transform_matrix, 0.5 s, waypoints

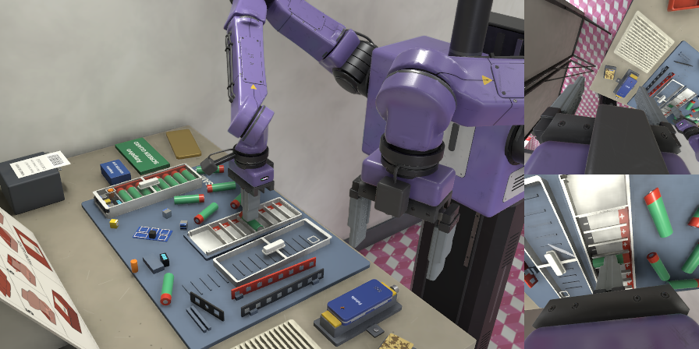R 420 -184 841, 1 0 -100, -4 -100 0, 0. L 519 257 1068, 0 0 -100, 27 -96 0, 94. Base. Camera 990 601 1505, -52 -68 -51, -80 61 0
right matrix: 0.999 -0.040 0.010 0.420 -0.040 -0.999 -0.004 -0.184 0.010 0.004 -1.000 0.841; gripper: 0.000
left matrix: 0.962 0.271 0.001 0.519 0.271 -0.962 -0.002 0.257 0.001 0.002 -1.000 1.068; gripper: 0.094
base: 0.000 0.000 0.000

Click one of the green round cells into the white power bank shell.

right matrix: 0.998 0.067 -0.002 0.444 0.067 -0.998 -0.004 -0.197 -0.002 0.004 -1.000 0.851
left matrix: 0.964 0.264 0.002 0.522 0.264 -0.964 0.004 0.256 0.003 -0.003 -1.000 1.067
base: 0.000 0.000 0.001
